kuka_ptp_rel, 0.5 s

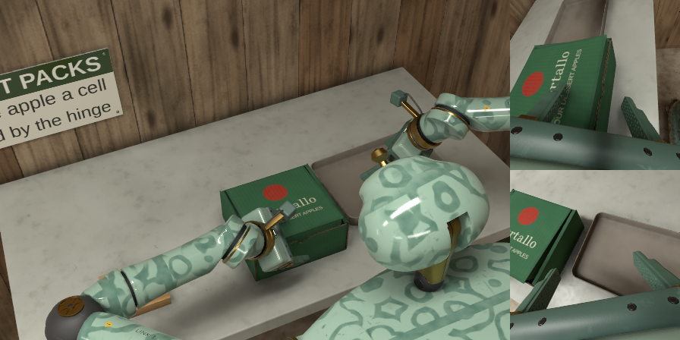R joints 138 59 -125 119 -108 50 15, 565 -210 148, 50 35 -79, 58 -82 0, 110. L joints 97 47 -93 127 -131 45 -21, 488 27 95, 33 -69 -64, -89 -2 -45, 84. Torso joints 204. Base. Camera -267 382 1070, 68 -26 -69, -39 -92 -4

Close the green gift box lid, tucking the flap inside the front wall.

R: PTP_REL {A1 -0.31, A2 -0.15, A3 -0.05, A4 -0.20, A5 -0.05, A6 -0.23, A7 0.07}
L: PTP_REL {A1 -1.04, A2 -0.44, A3 -1.60, A4 -1.74, A5 2.16, A6 -1.80, A7 -0.63}
L: GRIP(83.7)
SET_torso({t1 1.1})
